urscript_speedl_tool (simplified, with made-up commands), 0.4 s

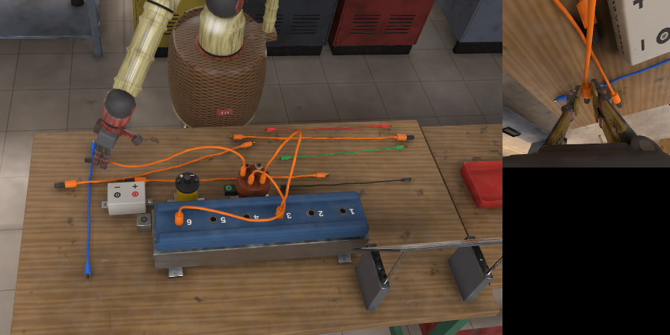R -311 1379 1084, -27 96 5, -23 -1 -97, 21. Base. Camera 2262, 9 78 62, 99 -11 0

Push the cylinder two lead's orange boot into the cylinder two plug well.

speedl(in_tool([-0.008, 0.039, -0.228, -0.24, -0.24, -0.64]), a=5)
rq_move(254)
set_base([0.000, 0.000, 0.000])
